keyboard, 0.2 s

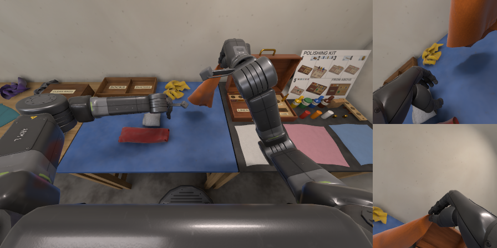R 134 243 449, 0 74 67, 0 -67 74, 0, tips 15 38 126, 24 50 126, 5 53 127, -12 47 122, -28 49 110. L -92 529 446, 0 100 5, 0 5 -100, 39, tips 15 -19 125, 21 -74 126, 4 -74 126, -13 -74 121, -27 -77 109. Base. Head 0 54. Camera 624, 0 82 58, 100 0 0

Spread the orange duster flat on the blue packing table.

R> d1 L> d1 x1 B -1 -1 0.0
